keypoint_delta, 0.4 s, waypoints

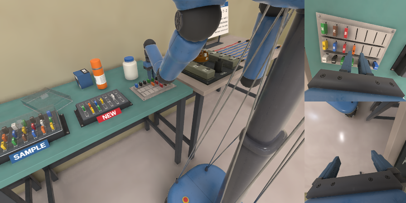R 674 567 1002, 0 100 0, -74 0 67, 94. L -35 525 994, 0 100 0, -83 -1 -56, 22. Base. Camera 614, -4 60 80, 100 6 0

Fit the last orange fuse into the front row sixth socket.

R499500500 L503552502501499501501499501 B500500500
